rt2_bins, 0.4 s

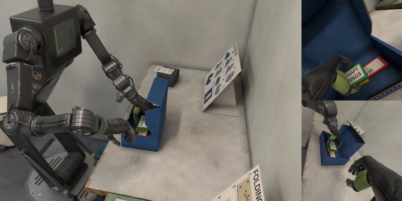R 508 -314 921, 17 22 -96, 53 81 27, 20, tips 15 29 124, 21 64 125, 4 64 126, -12 65 121, -28 67 109. L 511 -48 824, 6 -1 -100, -99 -12 -6, 50, tips 15 -12 124, 24 -77 126, 7 -77 125, -10 -43 56, -22 -42 51. Base. Camera 849 -1095 1614, -25 82 -52, 95 31 4

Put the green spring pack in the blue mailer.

0 128 128 128 128 128 128 203 128 128 128 128 128 128 128 128 128 128 128 128 128 128 128 128 128 129 128 128 128 117 126 149 131 129 116 130 128 120 129 128 128 128 128 128 128 128 128 128
